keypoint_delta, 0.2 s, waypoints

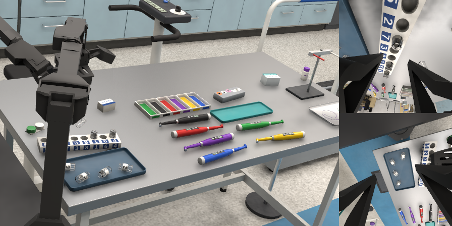R -148 673 1242, 1 100 -1, -56 1 83, 66. L -176 844 1416, 40 90 16, -38 1 92, 42. Camera 930, 8 47 88, 99 -17 0

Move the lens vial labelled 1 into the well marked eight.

L499506501504499500503499499
